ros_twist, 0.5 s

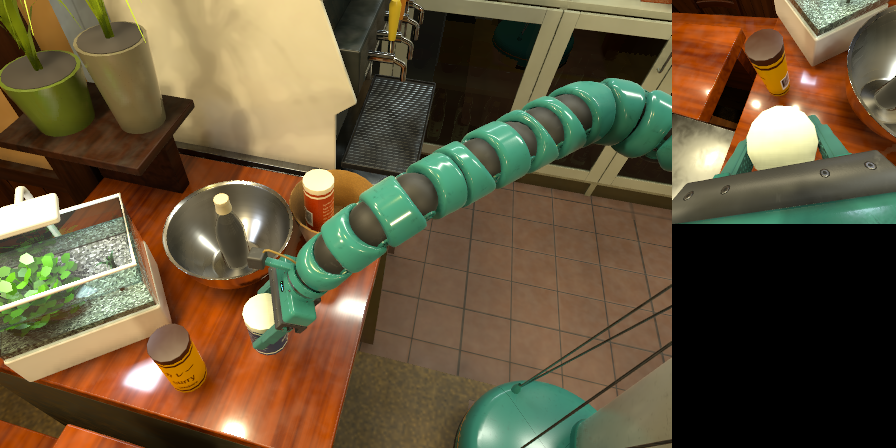R 789 188 141, 56 27 -79, 44 -90 0, 67. Camera 575 499 824, 16 -62 -77, -97 -26 0

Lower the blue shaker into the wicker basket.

twist: {linear: {x: -0.017, y: 0.005, z: -0.003}, angular: {x: 0.02, y: 0.01, z: 0.03}}
gripper: {position: 0.056}
